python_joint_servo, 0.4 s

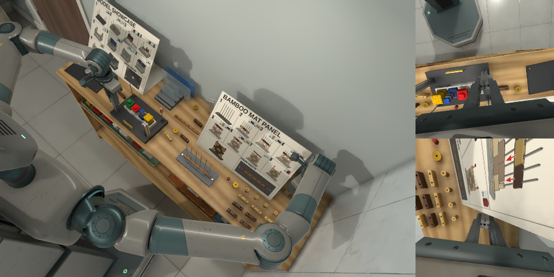R joints 104 71 -116 67 -81 80 -71, 566 -702 81, 0 0 -100, 91 -42 0, 20. L joints 87 41 -88 122 -91 91 -109, 504 168 98, -1 0 -100, 17 99 0, 20. Torso joints 631. Base. Camera 73 -467 1141, 42 15 -89, 50 -86 9
right.servo_j([1.819, 1.243, -2.020, 1.175, -1.413, 1.402, -1.234])
right.gripper.move(0.020)
left.servo_j([1.522, 0.717, -1.531, 2.124, -1.596, 1.596, -1.907])
left.gripper.move(0.020)
torso.move(0.631)
base.move(0.000, 0.000, 0.000)

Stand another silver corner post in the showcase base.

right.servo_j([1.948, 1.241, -1.977, 1.169, -1.442, 1.574, -1.230])
right.gripper.move(0.015)
left.servo_j([1.521, 0.718, -1.531, 2.122, -1.596, 1.596, -1.909])
left.gripper.move(0.032)
